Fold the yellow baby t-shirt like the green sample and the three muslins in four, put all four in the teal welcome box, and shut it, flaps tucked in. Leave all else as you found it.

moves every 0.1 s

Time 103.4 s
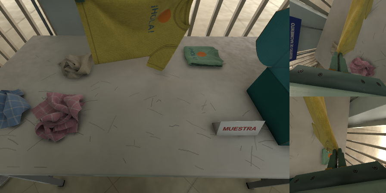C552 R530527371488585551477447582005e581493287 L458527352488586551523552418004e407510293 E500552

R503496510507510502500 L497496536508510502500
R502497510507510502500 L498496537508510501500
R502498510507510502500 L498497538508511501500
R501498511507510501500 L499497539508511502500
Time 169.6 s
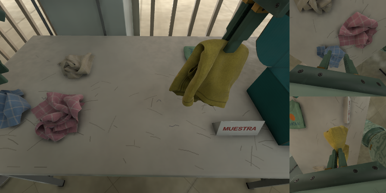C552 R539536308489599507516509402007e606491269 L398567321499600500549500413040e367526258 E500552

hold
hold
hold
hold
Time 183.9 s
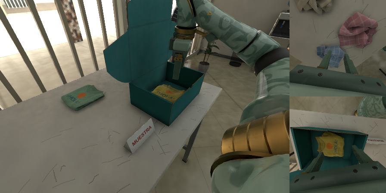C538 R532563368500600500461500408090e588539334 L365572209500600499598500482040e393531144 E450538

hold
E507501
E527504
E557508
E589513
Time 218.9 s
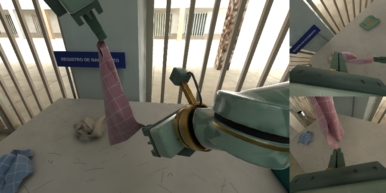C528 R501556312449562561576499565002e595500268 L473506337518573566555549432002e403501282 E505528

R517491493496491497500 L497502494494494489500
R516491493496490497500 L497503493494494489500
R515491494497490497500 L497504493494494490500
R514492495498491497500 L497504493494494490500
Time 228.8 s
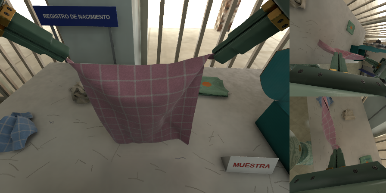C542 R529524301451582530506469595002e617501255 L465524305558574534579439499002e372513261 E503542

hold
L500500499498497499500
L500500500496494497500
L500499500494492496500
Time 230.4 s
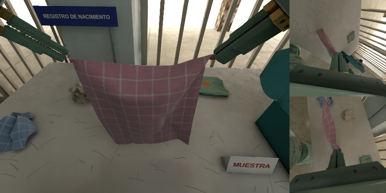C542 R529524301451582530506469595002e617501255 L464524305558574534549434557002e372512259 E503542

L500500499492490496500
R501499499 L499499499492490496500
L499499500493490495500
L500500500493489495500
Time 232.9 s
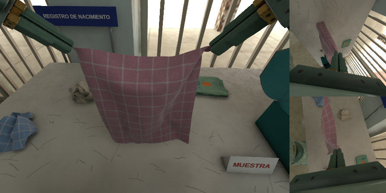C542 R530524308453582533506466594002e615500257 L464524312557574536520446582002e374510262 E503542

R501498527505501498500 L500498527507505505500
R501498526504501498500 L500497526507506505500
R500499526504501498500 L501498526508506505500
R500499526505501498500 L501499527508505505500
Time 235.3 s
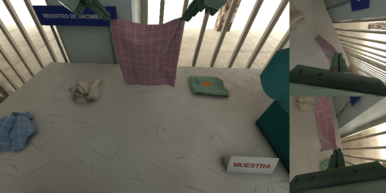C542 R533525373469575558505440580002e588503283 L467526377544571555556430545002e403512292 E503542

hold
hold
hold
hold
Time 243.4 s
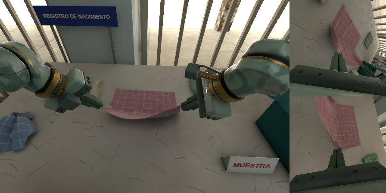C542 R529575319465585540506459591002e614515270 L464575323548581534579443523002e374531271 E503542

R500514483496500500500 L499514482498505501500
R499515481495500500500 L499515481498506501500
R499516481495500500500 L499515481498506501500
R500516482495500501500 L499516481498506501500
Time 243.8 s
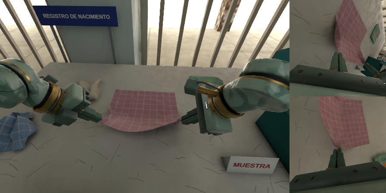C542 R529582311465587534506466594002e615518270 L463582315550582528581445518002e372534268 E503542

R500516482495500501500 L499515482499505501500
R499516481495499500500 L499515482498505501500
R498516481496500500500 L499516481498506501500
R499516482496500500500 L499516482498506501500
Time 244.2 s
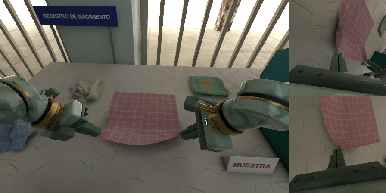C542 R528589303464589528506472596002e615521271 L463589307551583522583446512002e370537266 E503542

R500516482495500500500 L499515482498505501500
R499516482495500500500e499505503 L499516482498505501500
R499516482496500500500e498504503 L499516482498505501500
R499516482496499500500e501508502 L499516483497505501500
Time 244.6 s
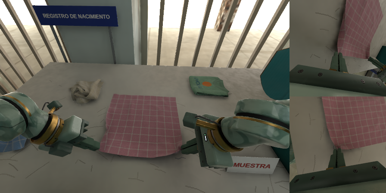C542 R528596296464591522506479597002e615524272 L463596300551585515585448508002e369539264 E503542

R499515483496500500500e500510503 L499516483497504501500
R499513487497500500500e500508503 L499513486498504501500
R499509491498500500500e500505502 L499508491
R500504495 L500504495
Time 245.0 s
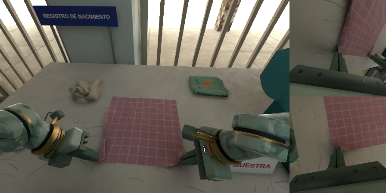C542 R528602291464591518506483598002e615528273 L462602295550586511586449505002e368541263 E503542

L500501498
hold
hold
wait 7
R500500499500500500510 L500500500500501500510
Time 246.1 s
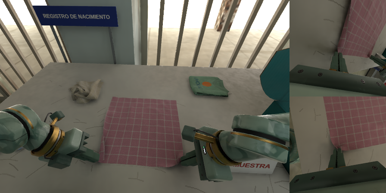C542 R528602291464591518506483598002e615528273 L462602295550586511586449505002e368542263 E503542

R500499499500500500506 L500499500500501500506
R500499500500500500511 L500499499500500500514
R501498500 L499498499
R502497499499500500511 L498497500500501501511
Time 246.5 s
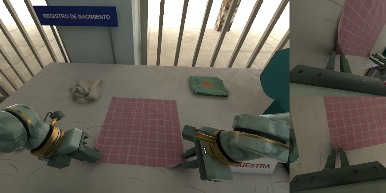C542 R528601291464591518506483598021e615528273 L462601295550586510586449504021e368542263 E503542

R504495499498500498500 L495495500500503504500
R507492500496501495504 L491493500500506507504
R510488499494501493500 L487490501500508509500
R511485499494501493500 L486487501500510510500
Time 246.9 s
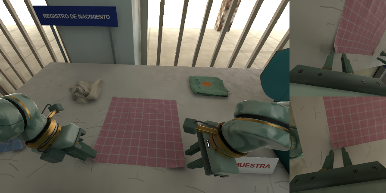C542 R531597291471595512506489599025e615524272 L457598295542591506591458496025e369539264 E503542

R509486500496500494500 L488488501501512509500
R507488501497500495503 L490490502502514507503
R505489503498500496500 L491491504503515505500
R505488505498500497500 L492490505503515504500
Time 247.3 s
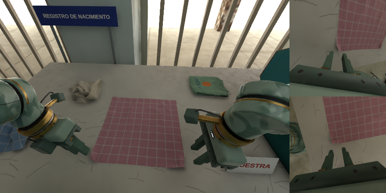C542 R534592292477597508506493600028e614519271 L453593297534594501591468475028e369536265 E503542

R505489507498500497500 L492491507503515505500e503491505
R504489509498501497503 L493491509504515505503
R504490511498501496500 L494491511503515504500
R504490513498500496500 L494492512503515504500
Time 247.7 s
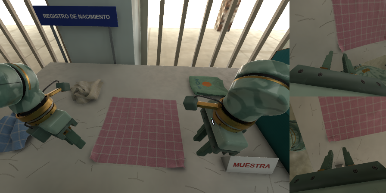C542 R536587296482598505506496600031e612515271 L450589301528596499585475453031e371533267 E503542

R504490515499500497500 L494492514503515505500
R504490516499500497500 L495492515503515505500
R503491518498500497500e490491505 L497493516504515505500
R502492520498500497504 L497494518504515505504
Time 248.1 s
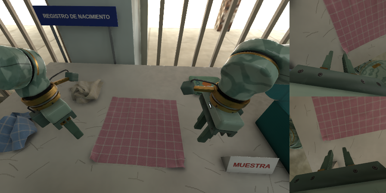C542 R538583304487599502506498600031e609512273 L448586308520598498573484434031e374531272 E503542

R502492521499500497500 L498494519503515504500
R502493520499500497500 L499494519503514504500
R502494516 L500496514503511503500
R501496510499500498500 L501497509502507502500
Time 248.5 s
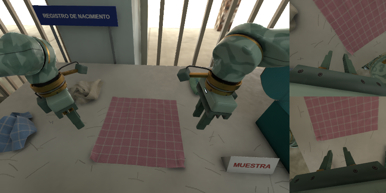C542 R539580312490599500506500600035e605510275 L448584315515599498560490420035e378529277 E503542

R500498505 L500498504501503501500
L500499501
L500500500
hold
R500501500 L501500500500501501500
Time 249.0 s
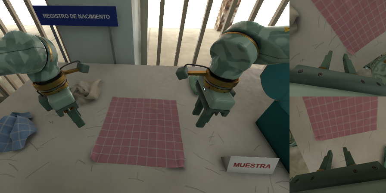C542 R539580313491600500506501600035e604509276 L448584316514599499559491419035e379529278 E503542

R498503501 L503502502501504501500
R495506504500500499500 L506505505501508501500
R493509506 L509507507501512502500
R491511507501500498500 L511508508501514503500
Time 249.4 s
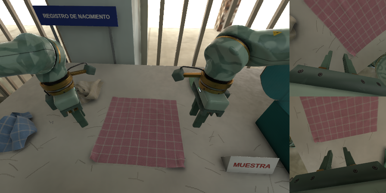C542 R537583314492600500506501600035e601510279 L450586318512599498549493413035e382530281 E503542

R491512508501501498500 L512509509502515503500
R491512508500501498500 L511509509502515503500
R491511508500500498500 L511509509502515503500
R491511508 L511509509502515503500
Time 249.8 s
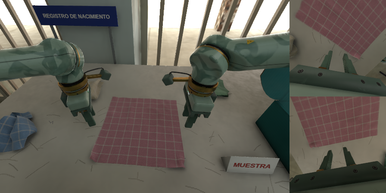C542 R533588318496600500507500600035e595512284 L455590322506600498528496404035e389532288 E503542

R491511508501500498500 L511509509502515503500
R490512507 L511509509501515503500
R490512507500500498500 L511508510501515502500
R492511507 L511508508502514502500
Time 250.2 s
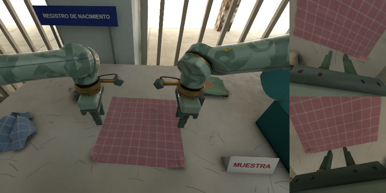C542 R529594322498600500507500600035e589515288 L460594326502600499505498400035e396535293 E503542

R494508506501500499500 L509506506502511502500
R496505503501500499500 L506504504501507501500
R498502501
hold
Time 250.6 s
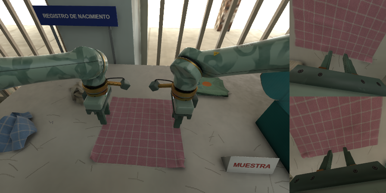C542 R527596324500600501507499600035e586517290 L463597328500600500494500400035e399536295 E503542

hold
R500502499 L500502500
R501505499 L500505500
R502509498 L500509500
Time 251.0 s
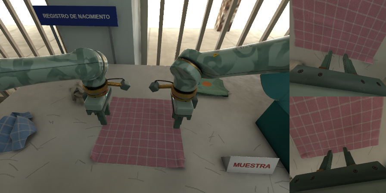C542 R527598324500600501507499600035e586517290 L463598329500600500494500400035e399537295 E503542

R502511498 L500511501
R502511499 L500511501
R502511499 L500510501
R502509499 L500508500
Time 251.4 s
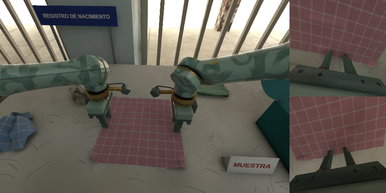C542 R528603323500600501507499600035e586520291 L463603329500600500494500400035e400540295 E503542

R501506499 L500506500
hold
R501500499499500500500
hold
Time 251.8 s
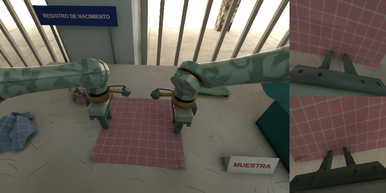C542 R528604323500600500507500600035e586521291 L463604329500600500494500400035e400541295 E503542

hold
hold
R500501499 L500501499
R500502499 L500502499
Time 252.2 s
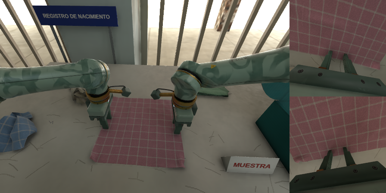C542 R528605323500600500507500600035e586522291 L463605329500600500494500400035e400541295 E503542

R500503500 L500502500
L500502500
hold
R500503500500500500492 L500503500500500500492
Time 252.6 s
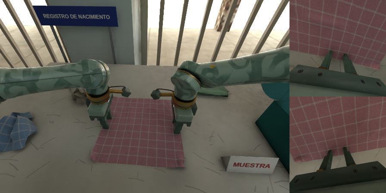C542 R528605323500600500507500600031e586522291 L463605330500600500494500400035e400542296 E503542

hold
hold
L500502500
R500502499500500500496 L500502500500500500496
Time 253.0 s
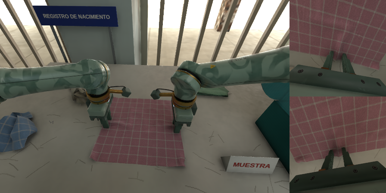C542 R528605323500600500507500600024e586522291 L463605330500600500494500400024e400542296 E503542

hold
R500502500500500500495 L499502500500500500494
hold
R500503500500499500494 L500502500500500500495
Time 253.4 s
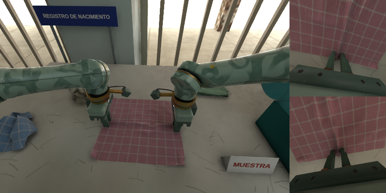C542 R528605323500600500507500600013e586522291 L463605330500600500494500400013e400542296 E503542

hold
R500502500500500500496 L500502499500500500496
hold
R500503500500500500497 L500503500500500500497
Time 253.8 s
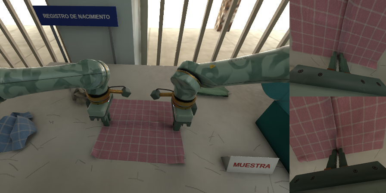C542 R528605323500600500506500600003e586522291 L463605330500600500494500400003e400542296 E503542

hold
R500502499
L500502500
R500503499
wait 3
R500502499
L500503499
R500503499
hold
L500502500
hold
hold
R500502499
hold
R500503499
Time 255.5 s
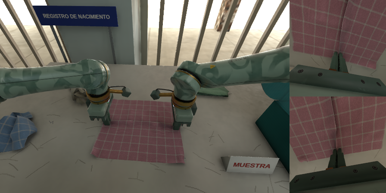C542 R528605323500600500506500600003e586522291 L463605330500600500494500400002e400542296 E503542

L499503499
hold
L500502500
hold
hold
L500503499
R500502499
hold
R500503499
L500502500
hold
hold
hold
L500503499
R500502499
hold
R500503499 L500502500
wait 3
L500503499
hold
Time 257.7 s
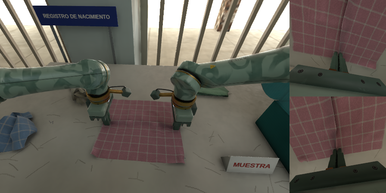C542 R528605323500600500506500600003e586522291 L463605330500600500494500400002e400542296 E503542

hold
L500502500
hold
hold
R500502499 L500503499
hold
R500503499
L500502499
hold
hold
L500503500
hold
hold
L500502500
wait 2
R501494500 L500495499
R501486500 L500486499
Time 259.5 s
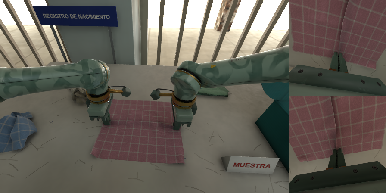C542 R529604323500600500506500600002e586521291 L463604329500600500494500400002e400541295 E503542

R501478500 L501478500
R502474499 L501474500
R502473500 L502474500
R502474501 L502474501
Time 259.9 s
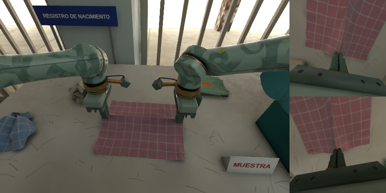C542 R529594323500600500506500600002e588515288 L463594330500600500494500400002e400535295 E503542

R502474502501500500500 L501474501501501500500
R502474503502500500500 L501474502502500500500
R502474504504500500500 L502474504504500500500
R502473507505500500500 L503474507505500500500
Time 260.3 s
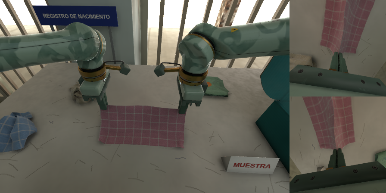C542 R530582325500600504506496600002e589509285 L464582331500600504494504400002e400528295 E503542

R503474510505500499500 L503474509505500500500
R503475512505500499500 L503475511505500500500
R503478513505500499500 L503478512505500500500
R503481514505500500500 L504481513505500500500
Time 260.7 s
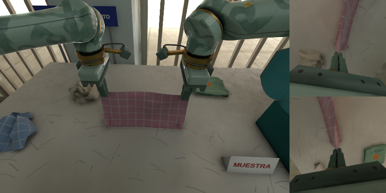C542 R531571330501599511506489599002e589504283 L465572336500599511494511401002e402523295 E503542

R503484516507500500500 L504483515507500499500
R504486518509500499500 L504486518509500499500
R505488521510500499500 L505489521510500499500
R505491523509500500500 L506491522509500499500
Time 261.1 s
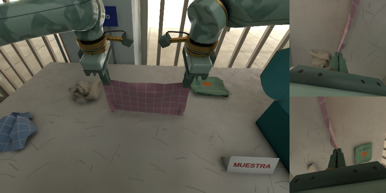C542 R533565338501597523506477597002e589502282 L467566344502597523494523403002e404521296 E503542

R505494520507500500500 L505494519507500500500
R503497514505500500500 L503496513506500500500
R501498507 L501498506
L500499501
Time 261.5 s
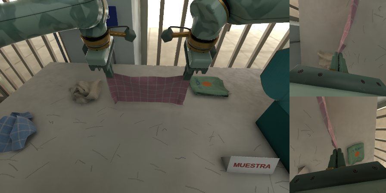C542 R535564345501595530506470595002e588502282 L469564350502595531494531405002e406522297 E503542

R500499499501500499500
hold
hold
hold
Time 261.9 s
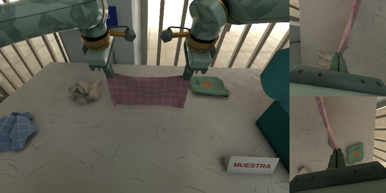C542 R535564345502595531506469595002e588502282 L469564350502595531494531405002e406522297 E503542

hold
hold
hold
hold
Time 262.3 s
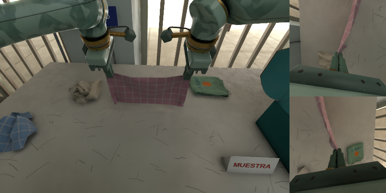C542 R535564345502595531506469595002e588502282 L469564350502595531494531405002e406522297 E503542

hold
hold
hold
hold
